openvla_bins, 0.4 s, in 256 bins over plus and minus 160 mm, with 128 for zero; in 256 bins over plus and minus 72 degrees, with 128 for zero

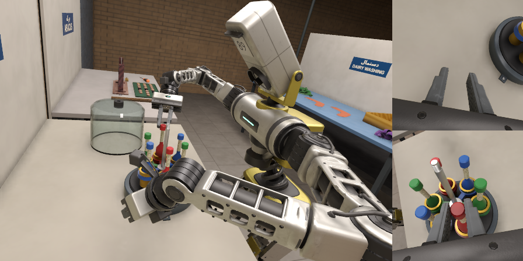R -117 -21 866, -9 88 -46, -99 -14 -8, 22. L -141 180 554, -58 45 68, 68 -18 71, 30. Base. Camera 571, 16 -91 -39

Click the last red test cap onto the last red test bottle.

125 141 134 128 128 128 0 128 128 128 128 128 128 69 128 128 128
